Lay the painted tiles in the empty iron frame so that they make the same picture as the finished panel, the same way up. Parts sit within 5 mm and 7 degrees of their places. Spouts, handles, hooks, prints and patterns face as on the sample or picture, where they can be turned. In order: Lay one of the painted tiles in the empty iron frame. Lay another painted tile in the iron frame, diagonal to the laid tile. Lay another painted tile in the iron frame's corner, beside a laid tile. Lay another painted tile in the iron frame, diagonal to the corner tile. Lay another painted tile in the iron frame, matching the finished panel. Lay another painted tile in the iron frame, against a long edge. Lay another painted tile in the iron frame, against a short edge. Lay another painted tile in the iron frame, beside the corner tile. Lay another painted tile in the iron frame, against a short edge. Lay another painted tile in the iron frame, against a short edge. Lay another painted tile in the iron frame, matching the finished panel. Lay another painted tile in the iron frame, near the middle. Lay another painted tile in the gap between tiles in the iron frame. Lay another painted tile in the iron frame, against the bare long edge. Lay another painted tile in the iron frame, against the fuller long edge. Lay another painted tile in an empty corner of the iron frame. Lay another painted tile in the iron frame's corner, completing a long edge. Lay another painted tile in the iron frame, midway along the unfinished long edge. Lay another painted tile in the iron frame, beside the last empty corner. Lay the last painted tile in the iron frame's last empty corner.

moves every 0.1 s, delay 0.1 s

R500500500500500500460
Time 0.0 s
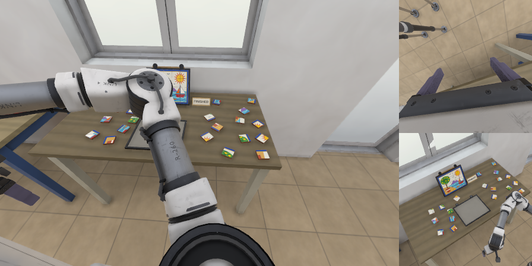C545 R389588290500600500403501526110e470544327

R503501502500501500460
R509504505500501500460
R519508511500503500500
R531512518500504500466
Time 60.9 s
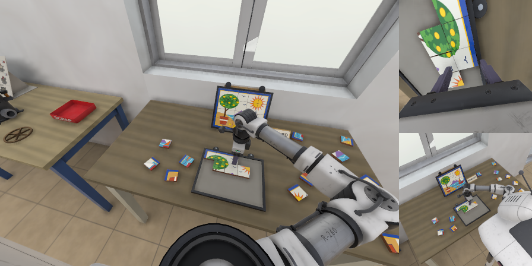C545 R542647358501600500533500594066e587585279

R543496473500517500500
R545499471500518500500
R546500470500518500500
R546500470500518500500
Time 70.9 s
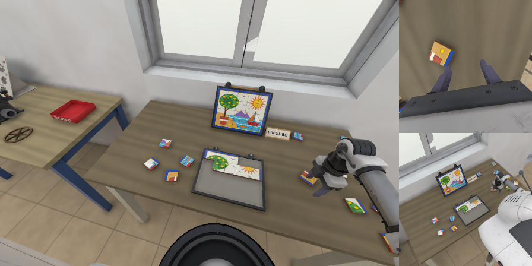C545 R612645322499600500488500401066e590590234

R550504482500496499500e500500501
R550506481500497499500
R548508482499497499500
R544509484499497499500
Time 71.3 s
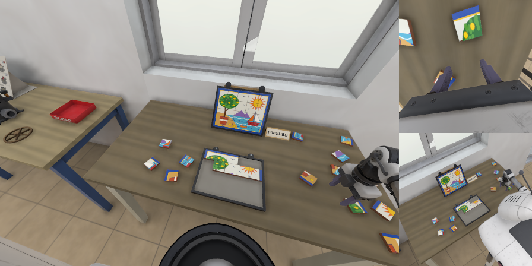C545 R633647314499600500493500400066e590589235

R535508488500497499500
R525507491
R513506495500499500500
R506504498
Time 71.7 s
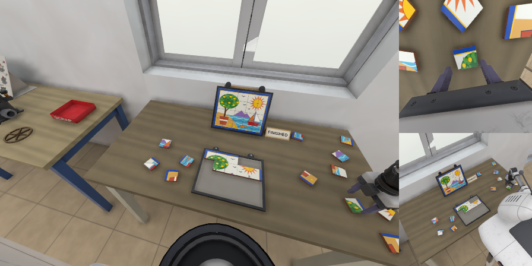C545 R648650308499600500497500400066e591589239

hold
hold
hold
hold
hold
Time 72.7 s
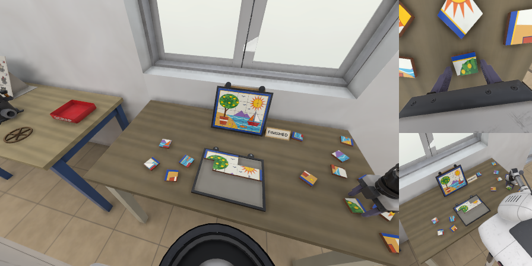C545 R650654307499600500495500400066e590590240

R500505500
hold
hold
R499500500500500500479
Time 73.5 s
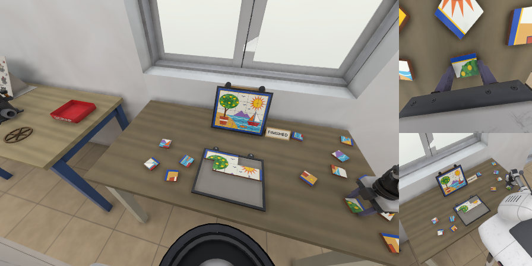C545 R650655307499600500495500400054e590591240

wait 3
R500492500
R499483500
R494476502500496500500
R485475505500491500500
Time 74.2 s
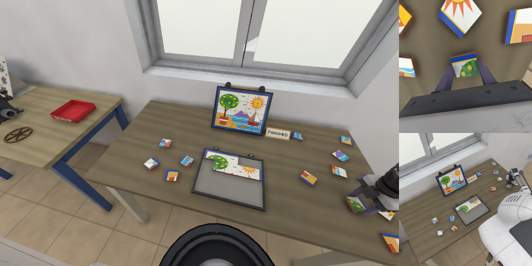C545 R649650308499600500497500400054e591588239

R471479510500483500500
R458485513500476500500
R449493516500471500500
R446498517500468500500e498503490
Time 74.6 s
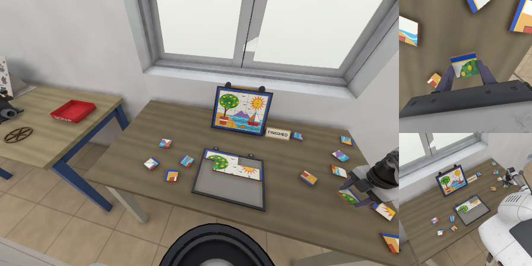C545 R636643312500600500523500403054e590586235

R445500518500467501500e499506497
R445500518500468501500
R444500519500468501500
R444501519500467500500
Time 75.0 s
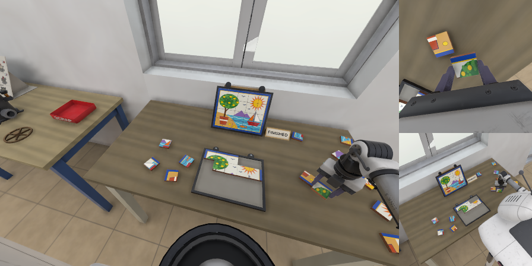C545 R613643319500600500564500423054e590587232

R444500519500467500500
R445500518500468500500
R445500518500468501500
R445500518499468501500e503501521
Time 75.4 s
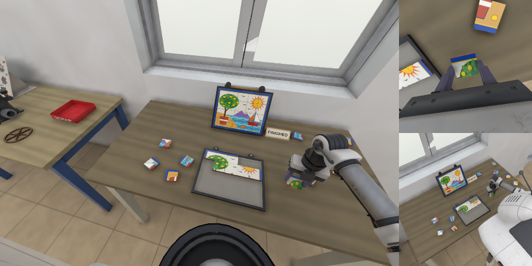C545 R587643328500600500594500466054e591586238

R445500518499468500500e502504527
R445500518500468500500e502501528
R445500518500468500500e501499532
R445500518500468500500
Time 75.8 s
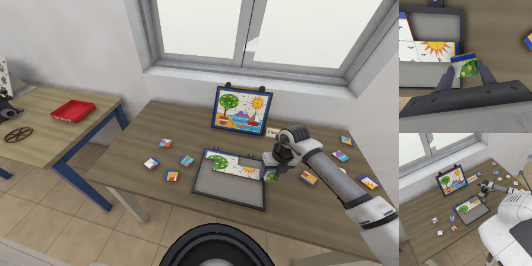C545 R567643334501600500600499507054e591587246

R444500519500468501500
R444500518500468501500
R445501518500468500500
R445502518500468500500e490502547
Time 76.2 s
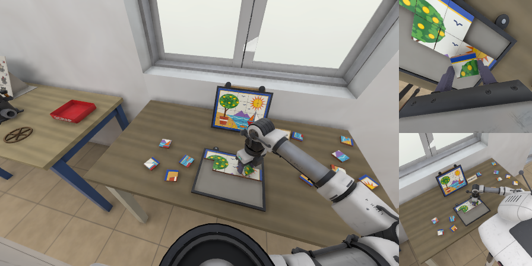C545 R544643342500600499586500551054e591586262

R445505518500468501500e486505548
R445507518500468501500e484505547
R447508518500469500500e481504547
R451509516501472500500
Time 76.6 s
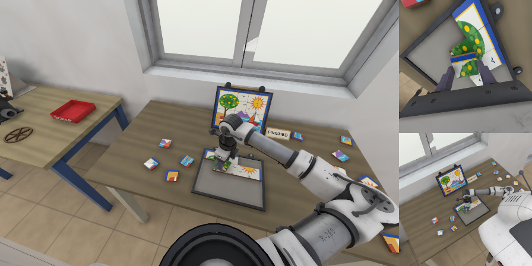C545 R521645349500600499554500584054e585587283

R461508513501478500500
R473507509500484500500
R485505505500491500500
R494504502
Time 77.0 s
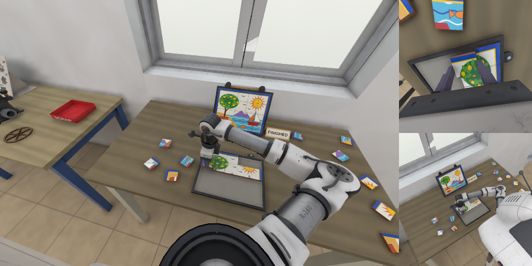C545 R506649354501600500526500597054e577588299

R499502500500499501500
hold
R500500500500500500500
hold
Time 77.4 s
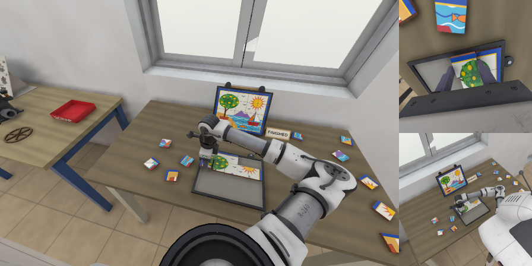C545 R506650354500600500525500597054e577589299

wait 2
R501501500
R502502500
R502504500
R501504500
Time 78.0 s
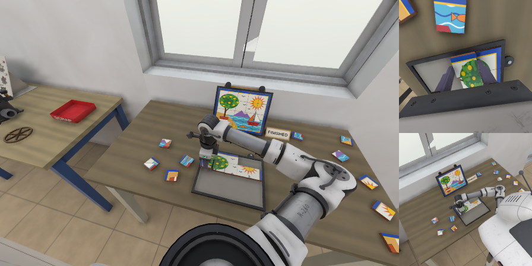C545 R506650354500600500525500597054e577589298

R502504500
R503503501
R503503501
R501503500
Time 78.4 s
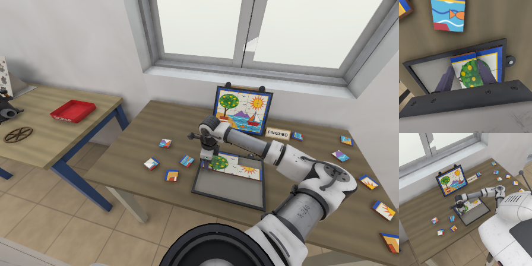C545 R507652355500600500525500597054e577589298

R499502500
R499501500500500500512
R499500501
hold
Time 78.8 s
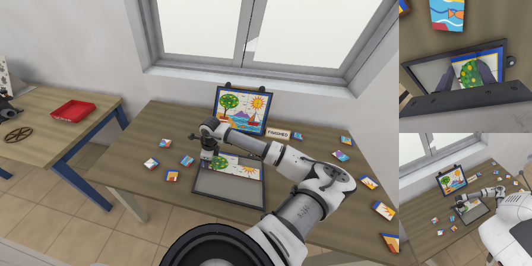C545 R507653355500600500525500597054e577590298

hold
hold
hold
R500495500
R499490499
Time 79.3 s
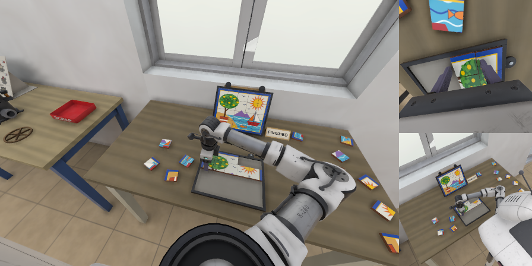C545 R507653355500600500525500597066e577590298

R493487500500502500500
R484487500500503500500
R469489501500505500500
R455492501500508500500
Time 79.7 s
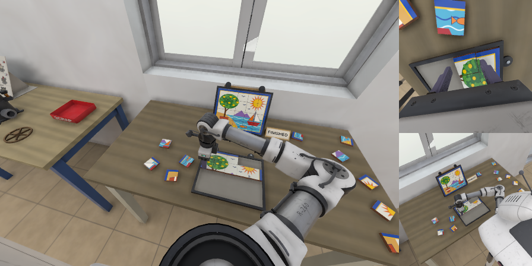C545 R502647355500600500528500596066e574587303

R445496501500510500500e468505537
R442499501500510500500
R441501501500510500500
R441502502500511501500
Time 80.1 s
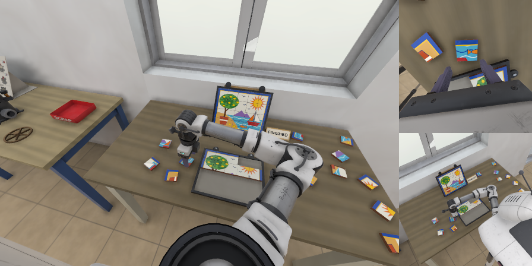C545 R483646355501600500540500592066e563589315

R440504501500511501500
R441505501500511501500
R444506501500510500500
R448507501501509500500e453507520
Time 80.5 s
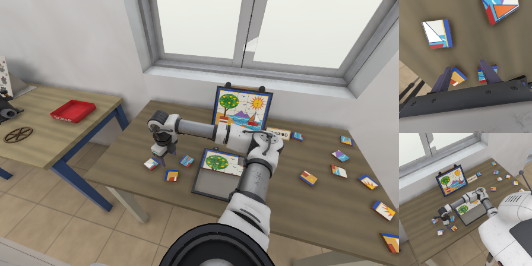C545 R458647356500600499554500584066e544590328

R459507501501507500500e464509513
R471506501500505501500e474506508
R484504501500503501500
R493503500
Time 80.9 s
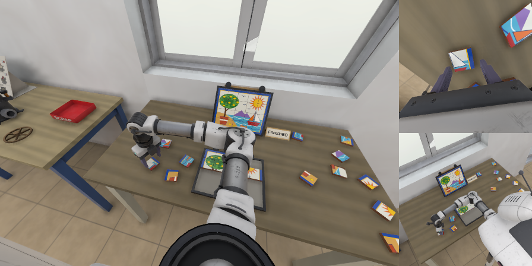C545 R441650356501600500562500578066e528592335

hold
hold
hold
hold
hold
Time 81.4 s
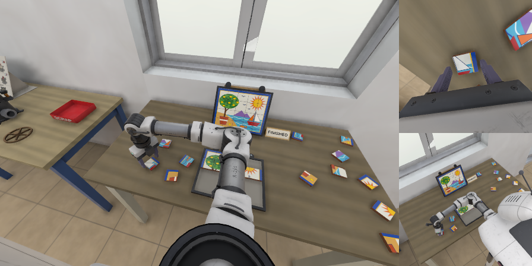C545 R439651356500600500563500577066e527593335

R501504500
R502507500
R502509500
R501509500
R500507500
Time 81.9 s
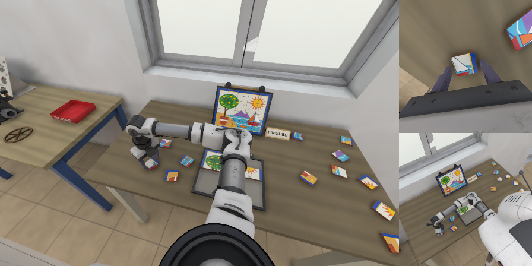C545 R440653356500600500563500578066e527594335

R500505500
hold
hold
R500500500500500500479
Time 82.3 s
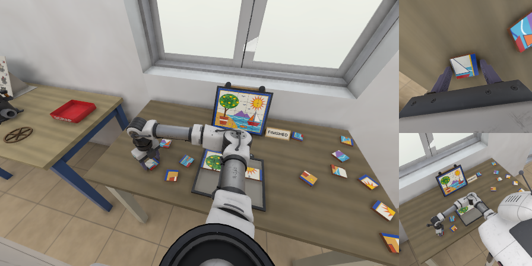C545 R440655356500600500563500578066e527595334

hold
hold
hold
hold
hold
